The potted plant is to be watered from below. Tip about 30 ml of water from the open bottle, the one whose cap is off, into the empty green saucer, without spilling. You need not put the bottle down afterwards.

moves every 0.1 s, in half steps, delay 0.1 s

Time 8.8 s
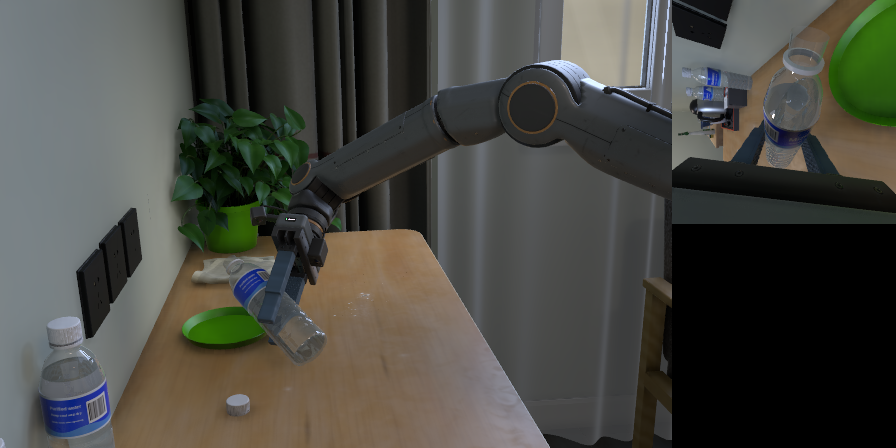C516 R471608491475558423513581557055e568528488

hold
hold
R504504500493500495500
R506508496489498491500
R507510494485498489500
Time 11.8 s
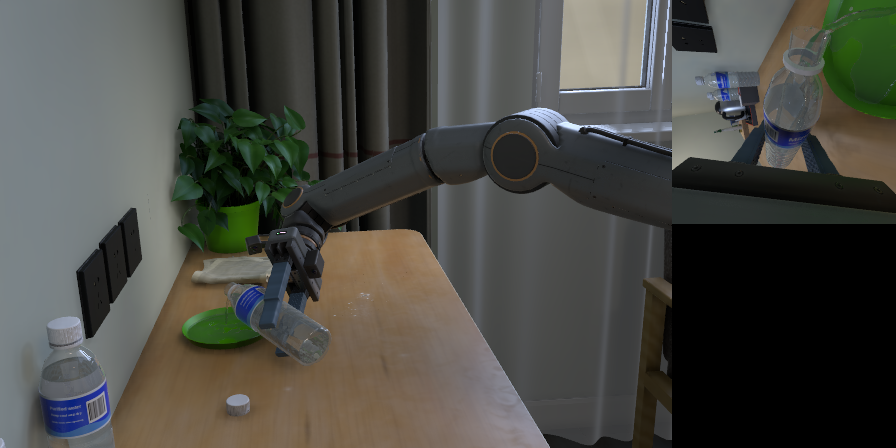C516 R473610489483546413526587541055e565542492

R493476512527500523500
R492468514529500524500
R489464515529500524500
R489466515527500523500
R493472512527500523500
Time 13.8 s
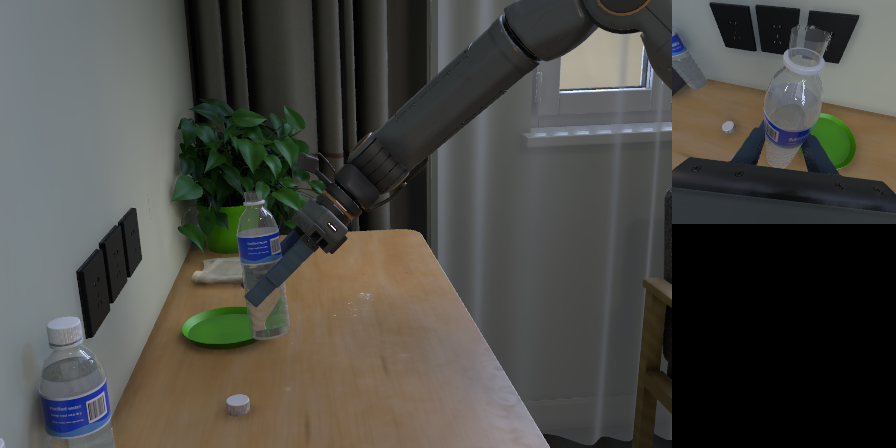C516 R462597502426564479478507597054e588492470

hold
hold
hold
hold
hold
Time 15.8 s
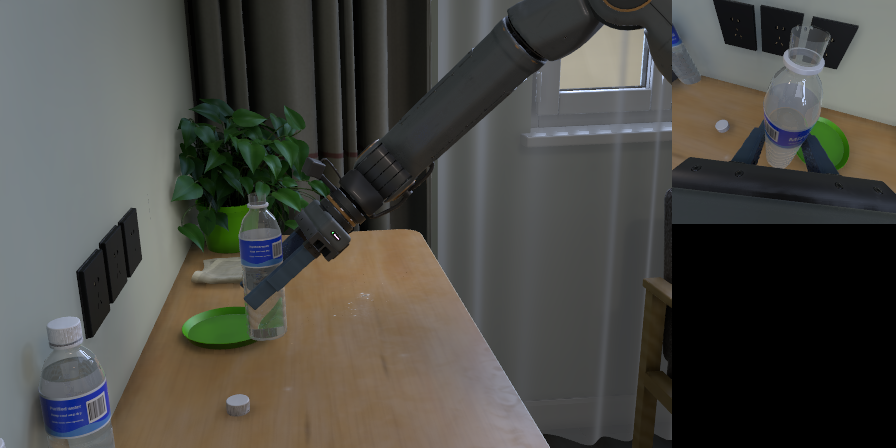C516 R462597502424562483478500598054e588491469

hold
hold
hold
hold
hold
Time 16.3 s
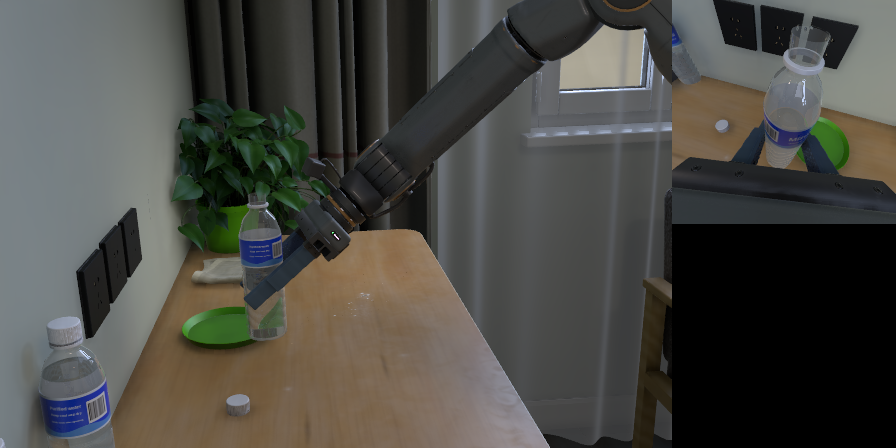C516 R462597502424562483478500598054e588491469

done
